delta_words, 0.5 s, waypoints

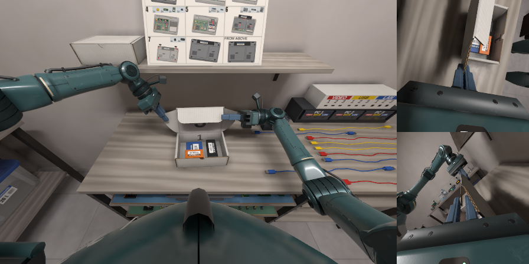R 105 339 428, -100 -1 -1, -1 51 86, 13. L -139 356 442, 46 89 -2, 1 -3 -100, 2. Base. Head 0 45. Camera 1317, 0 71 71, 100 0 0

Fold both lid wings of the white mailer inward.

R right 80 up 1 away 2 tipaway 3 ccw 2 tipright 8 open 22 L right 0 tipaway 0 close 2 B500500500 E500500
